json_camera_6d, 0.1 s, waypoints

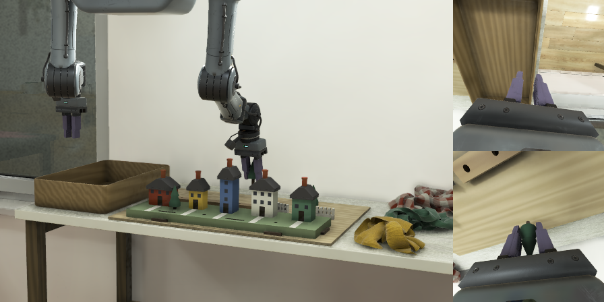R 86 79 2364, 11 94 31, -83 -9 56, 32. L -512 -56 2431, -1 99 14, -87 -8 49, 25. Base. Camera 517, 1 -99 -15
{"right": {"position": [0.086, 0.079, 2.364], "rotation": [-0.554, 0.318, -0.769, -0.826, -0.093, 0.557], "gripper": 0.032}, "left": {"position": [-0.512, -0.056, 2.431], "rotation": [-0.497, 0.120, -0.859, -0.867, -0.079, 0.491], "gripper": 0.025}, "base": [0.000, 0.000, 0.000]}

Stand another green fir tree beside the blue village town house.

{"right": {"position": [0.076, 0.065, 2.341], "rotation": [-0.626, 0.308, -0.717, -0.771, -0.101, 0.629], "gripper": 0.023}, "left": {"position": [-0.512, -0.055, 2.431], "rotation": [-0.497, 0.121, -0.859, -0.868, -0.079, 0.491], "gripper": 0.025}, "base": [0.000, 0.000, -0.001]}
